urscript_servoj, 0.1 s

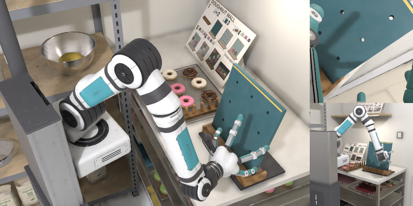R joints 70 36 123 -86 -79 120, 449 -341 223, 96 23 -15, 21 -97 -14, 158, tips 0 -90 146, 113 -37 129, 53 73 147, -53 72 146, -112 -36 130. Torso joints 734. Base. Camera -228 -873 1146, 41 63 -66, 82 -57 -3
servoj([1.2133, 0.6238, 2.1428, -1.5097, -1.3825, 2.0857])
rq_move(0)
set_thumb([0.000, -0.090, 0.146])
set_index([0.113, -0.037, 0.129])
set_middle([0.053, 0.073, 0.147])
set_ring([-0.053, 0.072, 0.146])
set_little([-0.112, -0.036, 0.130])
set_torso([0.734])
set_base([0.000, 0.000, 0.0000])

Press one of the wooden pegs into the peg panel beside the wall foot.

servoj([1.2111, 0.6190, 2.1499, -1.5070, -1.3813, 2.0815])
set_index([0.112, -0.037, 0.129])
set_middle([0.053, 0.073, 0.146])
set_ring([-0.053, 0.073, 0.146])
set_little([-0.113, -0.036, 0.129])
set_base([-0.001, 0.016, 0.0548])
